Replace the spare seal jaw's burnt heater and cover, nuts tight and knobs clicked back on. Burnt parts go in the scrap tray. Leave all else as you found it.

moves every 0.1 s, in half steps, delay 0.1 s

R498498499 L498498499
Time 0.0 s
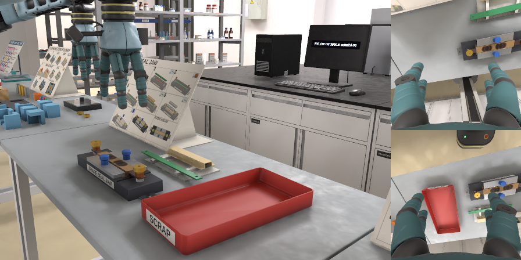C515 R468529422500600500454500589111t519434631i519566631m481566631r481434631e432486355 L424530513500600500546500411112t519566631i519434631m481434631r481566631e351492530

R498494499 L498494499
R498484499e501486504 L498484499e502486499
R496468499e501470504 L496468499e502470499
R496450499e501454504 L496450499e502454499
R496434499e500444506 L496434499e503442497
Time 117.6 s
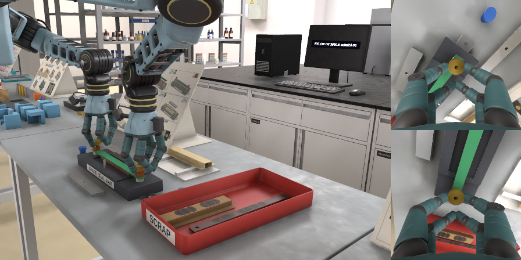C515 R473576449500600500564500577021t519482630i519519631m481505626r481495626e501484388 L436576498500600500538500592021t518519630i519482630m481495627r481505627e374503539

R473500491500672500500t500520492i500468484m500484491r500516491 L476500485499670502500t500481493i500530485m500518490
R473502496500672500500i500469485m500486492r500514492 L475500490499672502500m500517490r500483490
R473500504500672500500t500519493i500470486 L473500496500672500500i500529485
R475500508500670500500t500518493i500471486m500487493r500513493 L473500501500672500500t500482493i500529486e498466512
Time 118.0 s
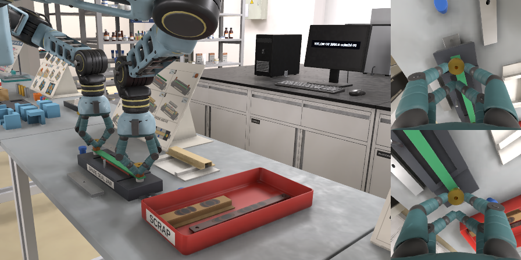C515 R469576448500600500600500498021t519481631i519519630m481505627r481495626e500489385 L433576495500600500596500528022t518519630i519482630m481495627r481505627e375499540

R479500514502670501500i500472487m500488493r500512493 L474500507500670500500i500528486m500516491r500484491e496464512
R481502518502670501500 L477500512500670500500e496460512
R485502521502672501500t500517494i500473488m500489494r500511494 L481500518499670502500t500483494
R491502524500672500500e490532512 L485500521499672502500i500528487m500515491r500485491
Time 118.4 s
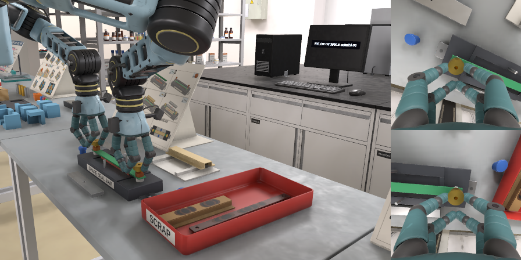C515 R466576450500600500552500415022t519481631i519519630m481505627r481494627e498496386 L428576496500600500575500434022t518519630i519481631m481495627r481505627e374493543

R498500524500672500500e490532512 L491500524500672500500
R504500524500672500500e488532511 L495500525500672500500m500515492
R510502523500672500500i500474488e488534506 L503500525500670500500
R515502520500670500500i500474489m500490495r500510495e487532503 L510500523500670500500
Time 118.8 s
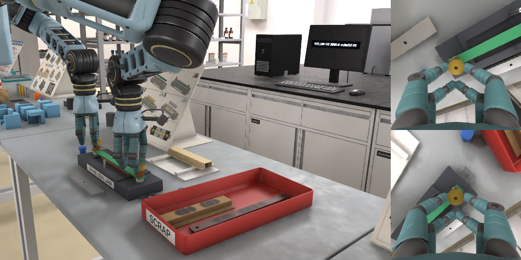C515 R465576454500600500466500406022t519481631i519519630m481505627r481494627e497501387 L427576500500600500496500400022t518519630i519481631m481494627r481505627e374487544

R519502515500670500500t500516494i500475489e488528498 L515500520502670501500
R522502510500670500500 L519500518500670500500t500484494i500527487m500514492r500486492
R525502505501672498500 L521500512500672500500
R526502500501672498500 L525500507500672500500
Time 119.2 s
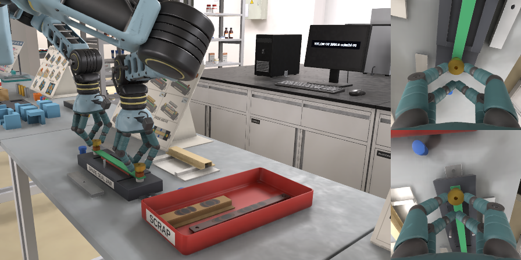C515 R468576457500600499410500457022t519481631i519519631m481506627r481494627e495504387 L428576503500600500427500432022t518519630i519481631m481494627r481505627e375484544

R526500493501672498500 L526500500500672500500
R524500489503662500500 L527500496502664501500e540480489
R517500488503622500500 L518500494502622501500e534482489
hold
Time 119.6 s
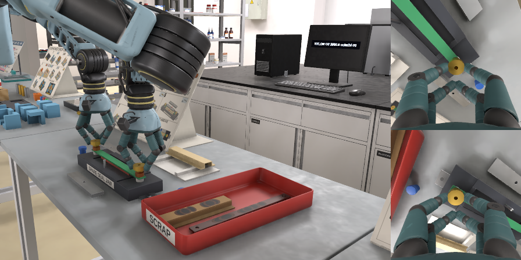C515 R472576456500600500415500552022t519481631i519519631m481506627r481494627e493509383 L433576504500600500403500524022t518519630i519481631m481494627r481505627e381480543

R504500495500532500500 L504500495500532500500
hold
hold
hold
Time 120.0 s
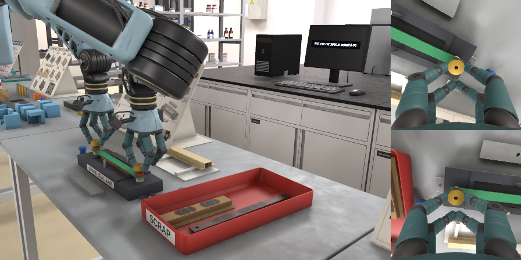C515 R473576456500600500428500569022t519481631i519519631m481506627r481494627e492509383 L434576504500600500410500544022t518519630i519481631m481494627r481505627e382479542

hold
Rt500512496i500481492m500493496r500507496 L498500499500498500500t500487496i500521491m500511494r500489494
R497500500500488500500t500504499i500493498m500498499r500502499 L496500499500488500500t500496499i500507498m500504498r500496498
R492500504500448500500t500499500i500501500m500501500r500499500 L490500500500446500500t500501500i500499500m500499500r500501500
R484500507500400500500t500497500i500503500m500503500r500497500e511484519 L483500502501400498500t500503500i500497500m500497500r500503500
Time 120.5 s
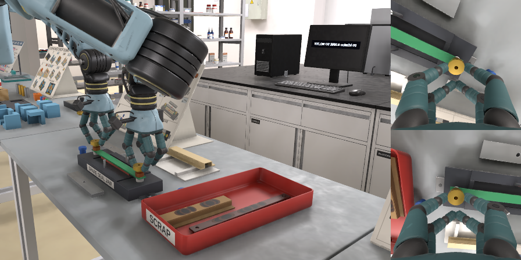C515 R473576456500600500426500567023t519481631i519520631m481506627r481494627e492509383 L434576504500600499409500541023t518520631i519481631m481494627r481506628e382479542

R477500507500362500500t500495500i500505500m500505500r500495500e514478524 L476500501501360498500t500505500i500495500m500495500r500505500
R473498504501342498500t500494500i500506500m500512502r500488502e515474523 L473500499501340498500t500506500i500494500m500487502r500513502
R472498500500336500500i500504500m500514503r500487503e513474519 L472500493500332500500t500504500i500497500m500486503r500514503
R474498494500332500500t500499500i500500501m500512503r500488503e513472516 L476500485500330500500t500499500m500488503r500512503
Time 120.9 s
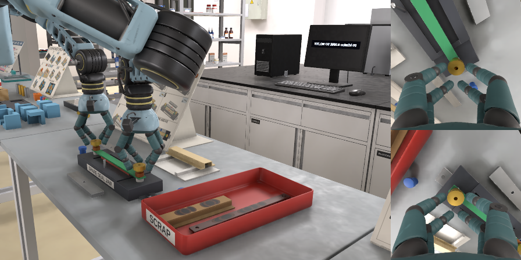C515 R469576457500600500400500495035t519474631i519526631m481516629r481484628e495506386 L430576504500600500407500464036t518527631i519475631m481483629r481516629e377482544

R474498487500332500500t500501500i500498500m500508502 L478500480500330500500t500498500r500508502
R478500482500332500500i500498500r500495501 L483500476500328500500m500496501
R482500478500332500500r500497501 L487500474500328500500e493530497
R486500476500332500500m500502501 L494500472500328500500
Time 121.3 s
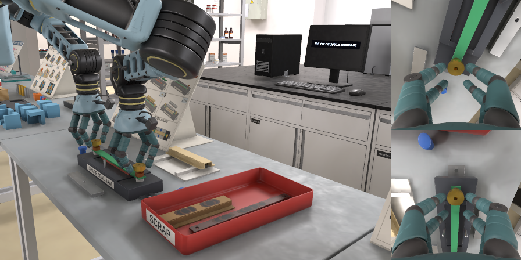C515 R466576455500600500440500420033t519475631i519525631m481523630r481476630e496502387 L427576501500600500470500405034t518525631i519475631m481477631r481523631e374487544

R491498472500330500500 L500500472500328500500m500499500r500501500
R497498472500330500500 L506500474500328500500
R503498474500330500500e512462494 L512500476501328498500
R509498473500332500500e512460492 L515498479501328498500
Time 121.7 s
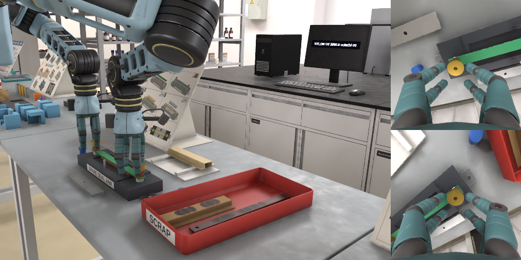C515 R465576451500600501524501403033t519475631i519525631m481525631r481475631e498497386 L428576497500600500556500417034t518525631i519475631m481476631r481524631e374492543

R513500477500332500500e511460496 L519498482501328498500
R518500481500332500500 L523498488500330500500
R521500486498332499500 L525500495500330500500e506530489
R523498490498332499500 L526500500500328500500e506528489
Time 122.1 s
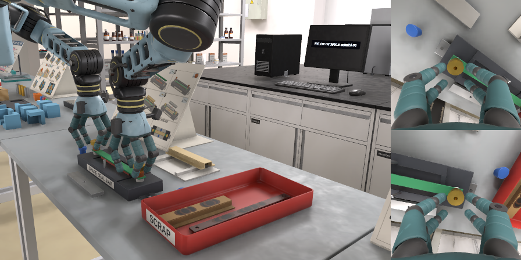C515 R467576448500600500585501447033t519475631i519525631m481525631r481475631e499493385 L431576495500600500598500480034t518525631i519475631m481476631r481524631e375496542

R525498497500332500500 L523500506500328500500
R524498502500330500500 L520500511500328500500
R524498509500330500500 L517500517501328498500
R521498512500330500500 L514500521501330498500
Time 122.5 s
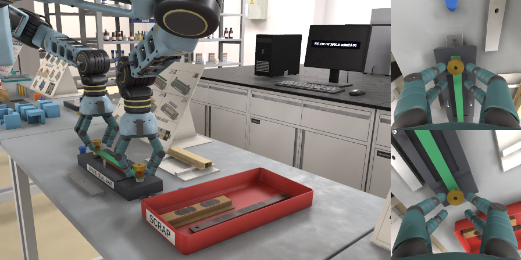C515 R471576448499600500595500532033t519475631i519525631m481525631r481475631e500488386 L435576496500600499576501565034t518525631i519475631m481476631r481524631e375501540

R516498518500332500500e502472532 L508500525501330498500
R511498522500332500500e501472537 L503500525500330500500
R507500523500332500500e500472541 L495500525500328500500
R503498525501338498500 L491500524500336500500
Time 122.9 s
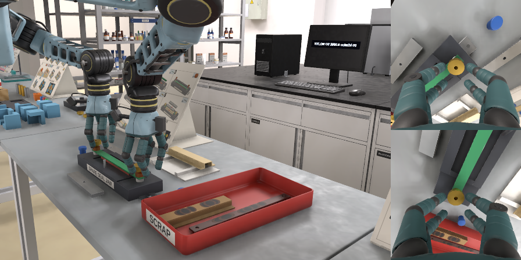C515 R474576451499600500535500594033t519475631i519525631m481525631r481475631e501484389 L436576500500600500498500600034t518525631i519475631m481476631r481524631e372505539

R501500518501380498500 L492500517500378500500
R500498510501428498500 L494498511500426500500
R499498504500468500500
hold
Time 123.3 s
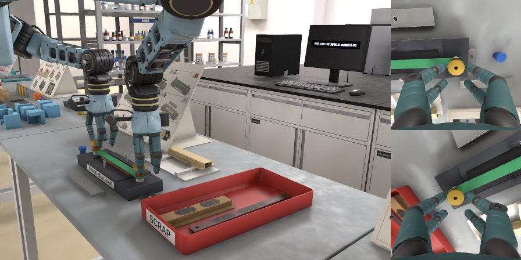C515 R474576454500600500475500597033t519475631i519525631m481525631r481475631e501481394 L435576503500600499439500580034t518525631i519475631m481476631r481524631e369508538

R498500499
hold
hold
R497498497500502500500t500505500i500495500m500495500r500505500 L498500499501502498500t500496500i500504500m500505500r500495500
R497498497500504500500 L498500499501504498500
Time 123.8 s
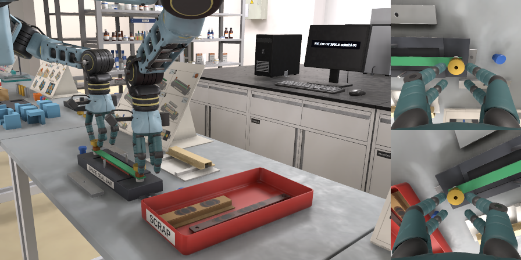C515 R474576454500600500472500596031t519476631i519524631m481524631r481476631e501481394 L435576503500600500437500578032t518524631i519476631m481476631r481524631e369508538

R498498496500506500500t500505500i500495500m500494500 L498500499500506500500t500496500i500504500r500495500
R500498497500514500500t500499500i500495500m500495500r500505500 L498500496500516500500t500496500i500504500m500505500r500495500
R500498490500554500500t500508497i500487496m500487496r500512496 L502500491500556500500t500501500i500504500e516488503
R498498483498600499500t500524489i500464481m500466481r500534482 L504500483500602500500t500493498i500511496m500511496r500489496e525482505
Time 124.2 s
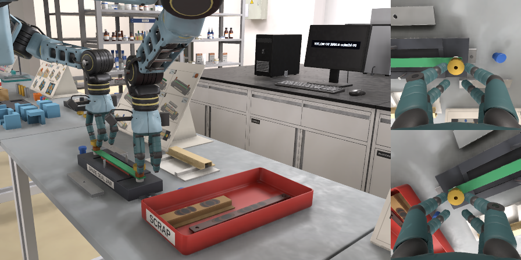C515 R474576453500600500480500598025t519479631i519520631m481517631r481483630e501481394 L435576502500600500444500583026t518521631i519479631m481482631r481518631e369508538

R496500476498640499500t500537478i500451461m500454462r500546463 L506498477500638500500t500477490i500534482m500532482r500467482e531476507
R491500472500660500500t500536477i500451459m500463466r500537467 L501498473500658500500t500465479i500548463m500545463r500455463
R486498473500668500500t500535480i500453463m500468473r500532473 L496498473500666500500t500465478i500548462m500537468r500463467
R482498478500670500500t500532482i500454466m500470476r500530476 L490498474500670500500t500467481i500546466m500532474r500468473
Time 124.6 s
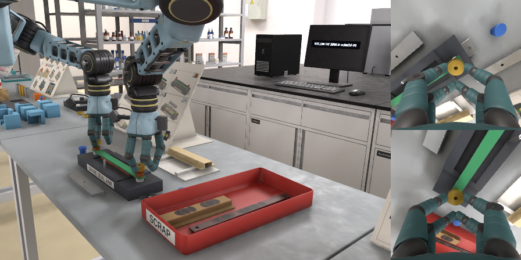C515 R474576450500600500553500585020t519482629i519518631m481504626r481495625e501484389 L436577499500600500516500599021t518518629i519481630m481495626r481504626e373505539

R477498481500670500500t500531483i500455467m500471477r500529477 L485498475500672500500t501470483i500545469m500530477r500470476
R474498487500670500500t500531484i500456468m500472478r500528478 L479498478500672500500t501471484i500544470m500529478r500471477e515470507
R472498493500672500500t500530484i500456469m500472479r500528479 L475498483500670500500t500471485i500543471m500528479r500472478e510466510
R472498500500672500500t500530485i500457470r500527480 L473498489500670500500i500542472m500528479r500472479
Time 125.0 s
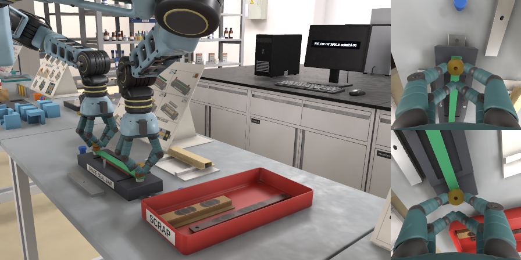C515 R470576448500600500599500512021t519481630i519518631m481505626r481495626e500488385 L434577496500600500587500549021t519518630i519481630m481495626r481505626e375501540

R472498506500672500500m500473480 L471498495500670500500t499472486i500542473m500527480r500473480
R474498510500672500500e493530505 L470498502502672501500m500527481
R477498515502672501500 L474498507500672500500
R482498519500670500500t500529486i500458472m500474481r500526482 L474498513500670500500t501473487i500541474m500526482r500474481
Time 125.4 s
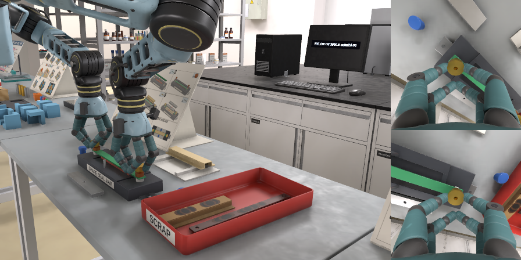C515 R467576449500600500579500439021t519481630i519518631m481505626r481495626e499493385 L430577495500600500596500473021t518518630i519481630m481495626r481505626e375497541

R487498523501670498500 L479498516500670500500e496460512
R493500525500670500500 L482498522500670500500t501474487i500540475m500525482r500475482
R500500526501672498500t500528486i500459473m500475482r500525482 L490498525500672500500i500539476m500525483r500475483
R505498525501672498500t500528487i500459474m500475483r500524483 L496498527500672500500t500474488m500524483
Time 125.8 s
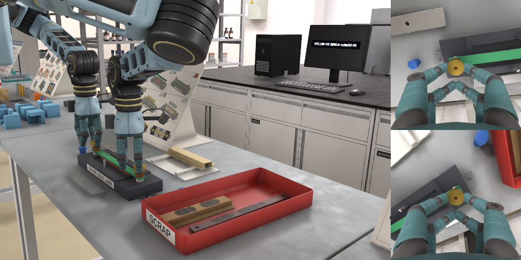C515 R465576452500600500502500400021t519481630i519519631m481505626r481495626e498498387 L427577498500600500540500408021t519518630i519481630m481495626r481505626e374492543

R511498522501672498500t500527487i500460474m500476483e489528504 L501498527500670500500i500539477m500524484r500476483
R516498518501672498500i500460475m500476484r500524484e490526500 L508498525500670500500
R520500514501672498500e490524497 L514498521500670500500
R524500509501672498500t500526488i500461476m500477484r500523485e489526491 L519498518500672500500t499475489i500538478m500523485r500477484
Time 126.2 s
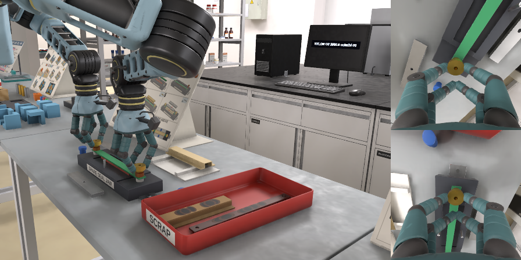C515 R467576456500600500416500445021t518481630i519519631m481505626r481495626e496504387 L428577502500600500444500417021t519518630i519481630m481495626r481505626e375485544

R525498505501670498500e489526486 L523498513500672500500
R525498497500670500500i500462476m500477484r500522485e488524483 L527498509500672500500t500476489i500537479m500522485r500477485
R525498492500670500500m500478485e488524477 L527498501500670500500m500522486r500478485
R523500488500664500500t500525489i500462477r500522486e489520476 L525498497500662500500i500536480m500521486r500478486
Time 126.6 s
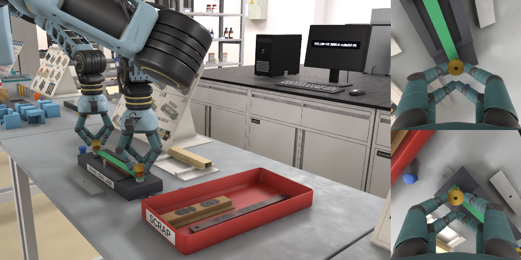C515 R471576457500600500405500531021t518481630i519519631m481505626r481495626e494507385 L431577504500600500400500492021t519519630i519481630m481495626r481505626e379481543

R516500487501622498500 L519498495500622500500
R509498492501574498500
hold
Lt499477490i501535481m500521487
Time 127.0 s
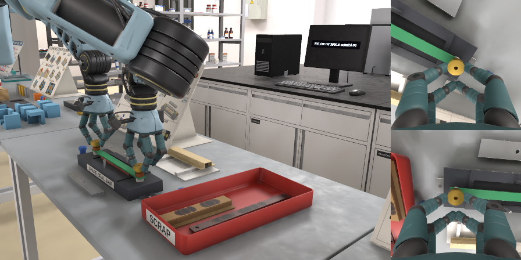C515 R473576455500600500432500573021t518481630i519519631m481505626r481495626e493509383 L433577504500600500409500542021t519519630i519481630m481495626r481505626e382479542

Rt500524489i500463478m500479486r500521486 L500498497500504500500
Li501535481r500479487
hold
Rt500519493i500471486m500484491r500516491 Lt500482493i501527487m500516491r500484491
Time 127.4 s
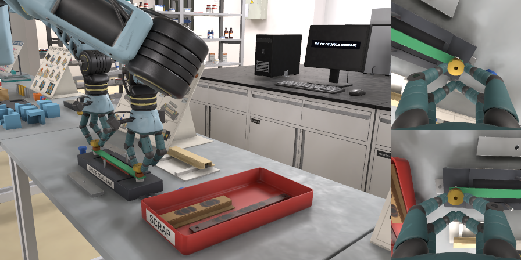C515 R473576455500600500434500575021t518481630i519519631m481505626r481495626e493509382 L434577504500600500410500544021t518519630i519481630m481495626r481505627e383479542

R498500499500498500500t500507498i500489496m500494497r500506497 L498498499500498500500t500494498i500510497m500505497r500494497
R498500499500488500500t500499500i500501500m500501500r500499500 L498498499500488500500t500501500i500499500m500499500r500501500
R492500504500446500500t500497500i500503500m500503500r500497500 L492498501500446500500t500503500i500497500m500497500r500503500
R484500507500398500500t500495500i500504500m500504500r500496500 L483498502500398500500t500504500i500495500m500496500r500505500
R478498508500360500500 L476498501500360500500e472514509
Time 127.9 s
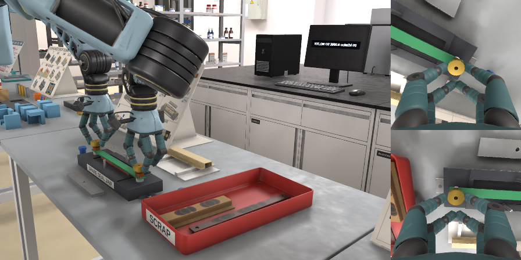C515 R473577456500600500425500566027t518479630i519522631m481508627r481492627e493509383 L433577504500600500406500533027t518522630i519479631m481492627r481508627e381480543

R474498507500340500500t500499500 L473500496501340498500t500502500i500499500
R472498500500332500500t500501500m500508502r500492502e512474523 L471500492501334498500m500495501r500504501
R473498496500330500500t500501500m500511503r500489503e512472520 L474500484501330498500t500499500i500501500m500490502r500510502
R473498489500330500500t500500501m500512504r500488504e513468516 L478500480500328500500t501500500i500499500m500489503r500511503
